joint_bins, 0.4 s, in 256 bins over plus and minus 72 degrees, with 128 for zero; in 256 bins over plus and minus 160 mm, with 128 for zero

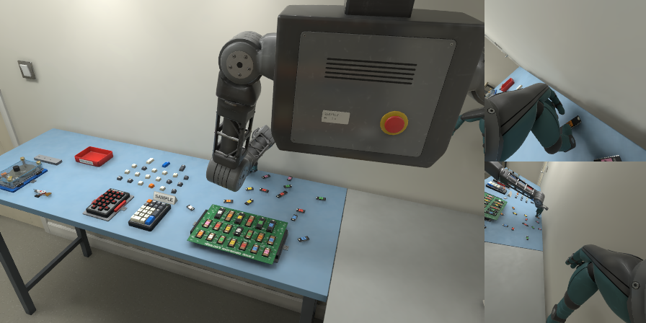R joints -5 128 -36 128 3 17 76, 353 -382 308, 1 -1 -100, 64 77 0, 96, tips 15 -12 123, 21 106 124, 4 106 125, -13 107 122. L joints 0 10 -10 87 -26 -73 76, 479 329 21, 0 0 -100, -51 -86 0, 13, tips 18 -27 106, 17 -66 108, 6 -44 74, -10 -40 66. Torso joints 575. Base. Camera -721 81 803, 83 19 -52, 23 -97 1

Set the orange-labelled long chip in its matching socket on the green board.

128 128 128 128 128 128 128 255 128 128 128 128 128 128 128 128 128 128 128 128 131 134 119 120 132 131 138 35 128 128 128 128 128 128 128 128 128 128 128 128 129 128 128 128
